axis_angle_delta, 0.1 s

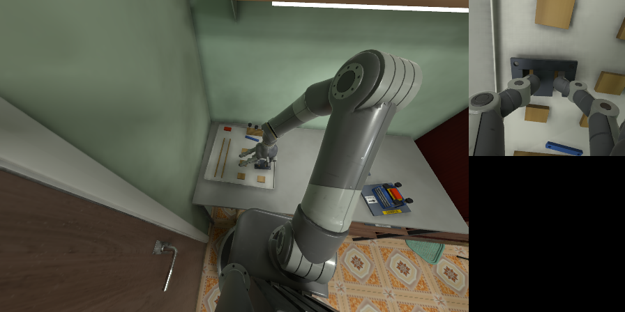R 483 121 48, -1 0 -100, -19 98 0, 17, tips 0 -21 176, 30 125 157, 0 19 178, -30 125 157. Base. Camera 8 173 835, 52 13 -85, 24 -97 0

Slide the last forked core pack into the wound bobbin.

position: -0.2 0.0 -0.6; rotation: 0.08 -0.99 -0.14 0.2; gripper: 1.7; thumb: 0.0 0.0 0.1; index: 0.0 0.1 0.0; middle: 0.0 0.0 0.0; ring: 0.0 0.0 0.0
base: 0.0 0.0 0.0
